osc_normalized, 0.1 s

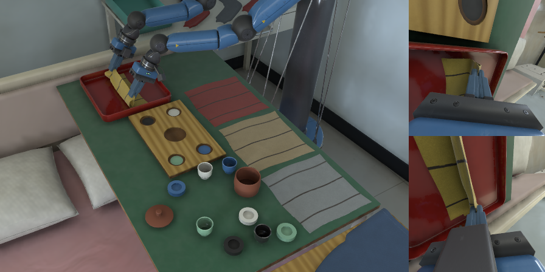R 761 -184 61, 56 2 -83, 83 3 56, 4. L 753 20 61, 57 1 -82, 82 3 57, 3. Base. Camera 1183 1352 1097, -36 -64 -67, -88 48 2

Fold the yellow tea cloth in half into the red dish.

[0.018, 0.001, -0.027, -0.001, -0.015, 0.000, 0.87, 0.015, 0.001, -0.031, 0.000, 0.000, 0.000, 0.91, 0.000, 0.000, 0.000]
